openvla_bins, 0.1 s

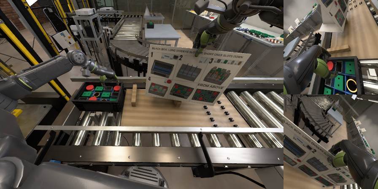R 244 -184 420, 0 60 80, 9 -79 60, 0, tips 14 41 124, 24 54 124, 5 52 125, -10 43 56, -22 42 51. L -189 -58 590, 1 67 74, -89 35 -30, 40, tips 15 -9 125, 15 -84 126, 7 -43 74, -10 -40 66, -21 -39 60. Base. Head 10 47. Camera 557, 0 -68 -73

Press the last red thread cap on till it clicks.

113 126 131 128 126 125 0 128 128 128 128 128 128 128 128 128 128 128 128 128 128 128 128 128 128 128 128 128 105 128 128 128 128 128 128 128 128 128 128 128 128 128 128 128 128 128 128 128 128
